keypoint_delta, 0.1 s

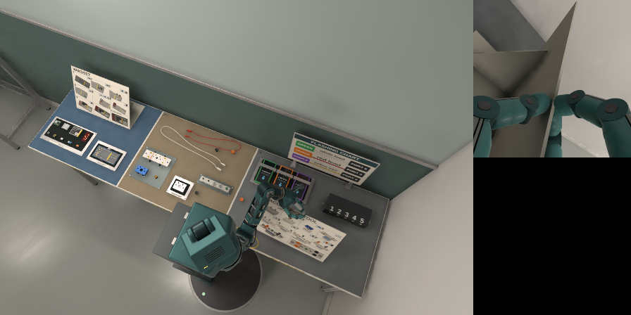R 267 1562 380, 65 46 -60, -41 -45 -79, 0, tips 0 -11 148, 5 3 146, -5 3 147. Base. Camera 1848, -3 91 40, 100 3 0

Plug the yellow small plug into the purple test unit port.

R546498480508509514492491483t500522486i476486480m525486478 B500500500
